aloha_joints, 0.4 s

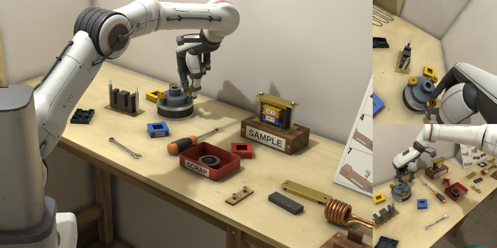R joints 47 42 61 16 79 -103, 644 -423 88, 1 0 -100, 93 36 1, 10, tips 22 44 177, 21 90 178, 9 62 105, -14 57 94, -30 56 84. Torso joints 371. Base. Camera -1066 -263 799, 90 -8 -43, -8 -100 1
[0.813, 0.730, 1.057, 0.274, 1.373, -1.789, 0.08, 0.022, 0.044, 0.177, 0.021, 0.090, 0.178, 0.009, 0.062, 0.105, -0.014, 0.057, 0.094, -0.030, 0.056, 0.084, 0.371, 0.000, 0.000, 0.000]

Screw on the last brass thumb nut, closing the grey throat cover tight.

[0.769, 0.551, 1.342, 0.323, 0.928, -1.245, 0.00, 0.021, 0.049, 0.175, 0.022, 0.086, 0.177, 0.009, 0.062, 0.104, -0.014, 0.057, 0.093, -0.030, 0.056, 0.083, 0.371, 0.000, 0.000, 0.000]
